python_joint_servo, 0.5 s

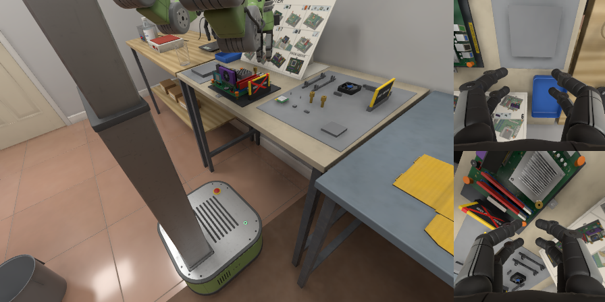R joints -35 10 26 79 115 154 109, 452 56 918, 0 -1 -100, 76 65 -1, 21, tips 19 -19 147, 18 18 146, -18 18 146, -18 -18 146. L joints 27 0 40 79 105 165 -14, 456 392 943, 0 0 -100, 3 100 0, 72, tips 18 44 147, 18 -44 147, -18 -44 147, -18 44 147. Torso joints 770. Base. Camera -133 -555 1193, 37 65 -66, 80 -58 -13
right.servo_j([-0.602, 0.169, 0.459, 1.372, 2.002, 2.680, 1.907])
right.gripper.move(0.021)
right.move_thumb(0.019, -0.019, 0.147)
right.move_index(0.018, 0.018, 0.146)
right.move_middle(-0.018, 0.018, 0.146)
right.move_ring(-0.018, -0.018, 0.146)
left.servo_j([0.479, 0.000, 0.695, 1.372, 1.830, 2.881, -0.253])
left.gripper.move(0.072)
left.move_thumb(0.018, 0.044, 0.147)
left.move_index(0.018, -0.044, 0.147)
left.move_middle(-0.018, -0.044, 0.147)
left.move_ring(-0.018, 0.044, 0.147)
torso.move(0.770)
base.move(0.000, 0.000, 0.000)

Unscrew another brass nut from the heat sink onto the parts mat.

right.servo_j([-0.652, 0.281, 0.261, 1.381, 2.171, 2.482, 2.237])
right.move_index(0.018, 0.017, 0.146)
right.move_middle(-0.018, 0.019, 0.146)
right.move_ring(-0.018, -0.018, 0.147)
left.servo_j([0.478, -0.001, 0.696, 1.371, 1.829, 2.882, -0.254])
left.move_index(0.018, -0.043, 0.147)
left.move_middle(-0.018, -0.043, 0.147)
left.move_ring(-0.018, 0.044, 0.146)
